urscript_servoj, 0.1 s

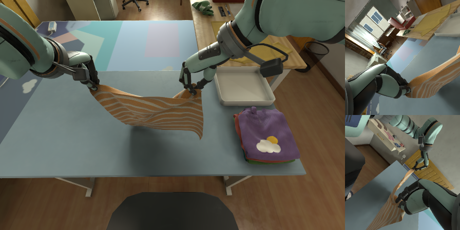R joints 92 65 -63 122 127 -68 12, 377 -53 1099, 0 0 -100, 9 100 0, 0, tips 9 38 102, 19 41 103, 3 48 106. L joints 74 79 -44 141 105 -109 112, 404 199 1088, 1 0 -100, -100 2 -1, 0, tips 15 -34 105, 18 -43 106, 4 -35 103. Torso joints 257. Base. Head 0 50. Camera 126 0 1371, 55 0 -83, 0 -100 0
servoj([1.6068, 1.1316, -1.1032, 2.1333, 2.2173, -1.1868, 0.2040]) # right
rq_move(255) # right
set_thumb([0.009, 0.038, 0.102]) # right
set_index([0.019, 0.041, 0.103]) # right
set_middle([0.003, 0.048, 0.106]) # right
servoj([1.2830, 1.3725, -0.7635, 2.4522, 1.8368, -1.9066, 1.9533]) # left
rq_move(255) # left
set_thumb([0.015, -0.034, 0.105]) # left
set_index([0.018, -0.043, 0.106]) # left
set_middle([0.004, -0.035, 0.103]) # left
set_torso([0.257])
set_base([0.000, 0.000, 0.0000])
set_head([0.0012, 0.8738])

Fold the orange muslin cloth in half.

servoj([1.6297, 1.1298, -1.0903, 2.1195, 2.2646, -1.2123, 0.1938]) # right
set_thumb([0.016, 0.059, 0.091]) # right
set_index([0.016, 0.028, 0.097]) # right
set_middle([0.004, 0.037, 0.100]) # right
servoj([1.3310, 1.3996, -0.7631, 2.4611, 1.9104, -1.9264, 1.9820]) # left
set_thumb([0.017, -0.062, 0.089]) # left
set_index([0.015, -0.020, 0.093]) # left
set_middle([0.004, -0.029, 0.100]) # left
set_base([0.000, 0.000, 0.0001])
set_head([0.0026, 0.8711])
